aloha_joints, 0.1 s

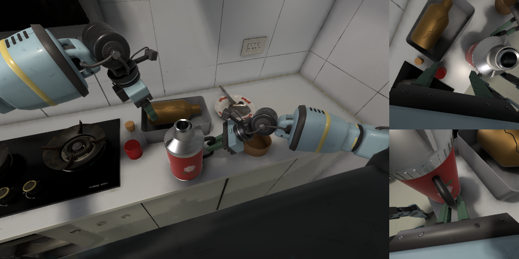R joints 63 59 -71 109 -93 39 -31, 455 -174 101, 26 66 -71, 93 -36 0, 14. L joints 104 17 -85 83 -94 81 -5, 538 14 262, 15 -20 -97, -94 -33 -8, 76. Torso joints 489. Base. Head -16 49. Camera 125 -21 610, 63 -18 -76, -27 -96 0
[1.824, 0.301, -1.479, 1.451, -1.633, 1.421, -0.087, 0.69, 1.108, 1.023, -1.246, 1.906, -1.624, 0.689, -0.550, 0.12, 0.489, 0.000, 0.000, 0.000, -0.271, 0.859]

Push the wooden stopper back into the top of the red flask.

[1.772, 0.375, -1.481, 1.459, -1.703, 1.319, -0.028, 0.69, 1.106, 1.025, -1.246, 1.910, -1.633, 0.683, -0.547, 0.00, 0.490, 0.000, 0.000, 0.000, -0.271, 0.859]
